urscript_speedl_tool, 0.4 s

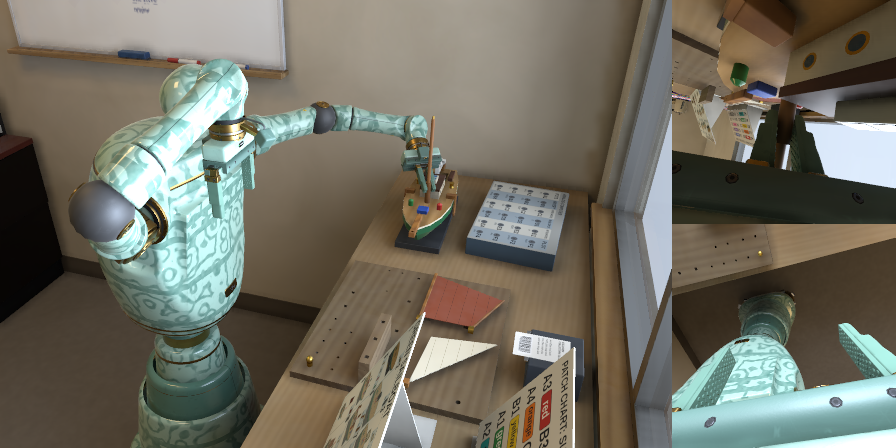R -192 522 1006, 0 100 0, -33 0 -95, 110. L 263 810 1607, 17 57 -81, 98 0 20, 15. Base. Camera 1800, 0 50 87, 100 1 0

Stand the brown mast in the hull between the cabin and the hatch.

speedl(in_tool([0.000, 0.000, 0.000, 0.00, 0.00, 0.00]), a=5) # right
rq_move(0) # right
speedl(in_tool([0.003, -0.002, 0.002, 0.01, -0.02, -0.01]), a=5) # left
rq_move(187) # left
set_base([0.000, 0.000, 0.000])
